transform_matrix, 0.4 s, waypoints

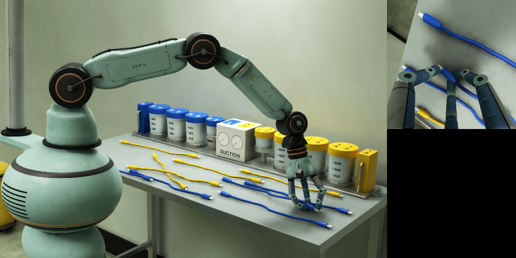R 441 -517 18, -1 -29 -96, 1 96 -29, 23, tips 0 -34 147, 11 7 147, -10 5 145. Base. Camera -929 -1235 676, 73 63 -27, 65 -76 0
matrix: -1.000 0.013 -0.014 0.441 0.017 0.956 -0.292 -0.517 0.010 -0.292 -0.956 0.018; gripper: 0.023; thumb: 0.000 -0.034 0.147; index: 0.011 0.007 0.147; middle: -0.010 0.005 0.145
base: 0.000 0.000 0.000

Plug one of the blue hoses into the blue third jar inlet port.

matrix: -1.000 0.004 -0.014 0.442 0.011 0.779 -0.627 -0.512 0.008 -0.627 -0.779 0.019; gripper: 0.026; thumb: 0.000 -0.033 0.147; index: 0.012 0.006 0.146; middle: -0.013 0.008 0.148
